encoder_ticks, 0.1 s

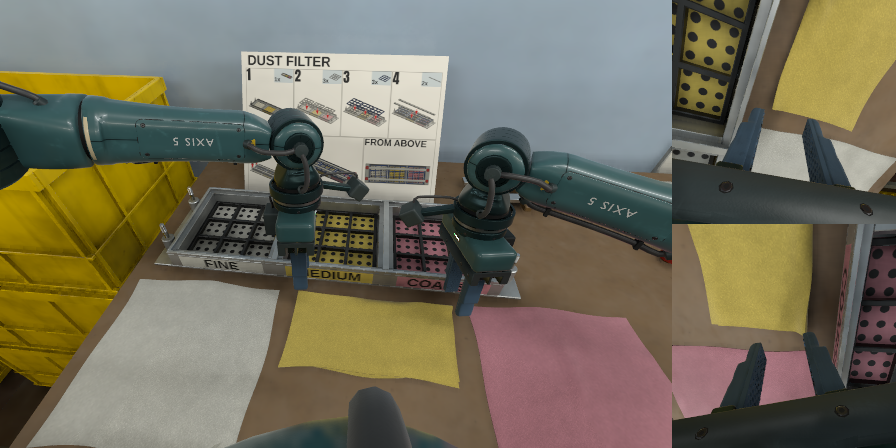R joints 76 38 -80 105 -91 99 -33, 405 -141 64, -17 -1 -99, 97 18 -17, 37. L joints 96 28 -104 97 -77 82 -17, 426 93 66, -17 -1 -98, -98 -12 17, 38. Torso joints 272. Base. Head 6 43. Camera 112 8 465, 73 7 -68, 10 -100 0
2916,2479,1140,3245,1009,3173,1670,37,3135,2369,869,3148,1174,2983,1855,38,272,0,0,2048,2112,2537

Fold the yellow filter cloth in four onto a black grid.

2918,2504,1140,3307,987,3165,1618,40,3150,2389,864,3190,1147,2962,1948,41,272,0,0,2048,2112,2537
